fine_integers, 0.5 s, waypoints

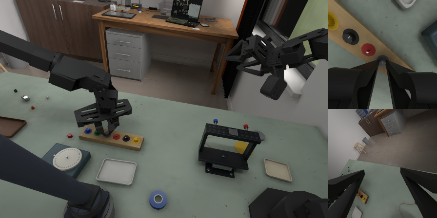R 388 -285 253, 53 64 -55, 41 -77 -49, 66. L 229 62 33, 15 12 -98, -62 78 0, 13. Camera -152 -152 467, 78 8 -62, 17 -98 9
38752,-28507,25302,-22915,-2820,-9024,6600,22873,6221,3308,-9786,27911,988,1315

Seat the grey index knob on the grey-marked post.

38743,-28513,25279,-22921,-2814,-9003,6600,22889,6134,3294,-9784,27922,924,2814
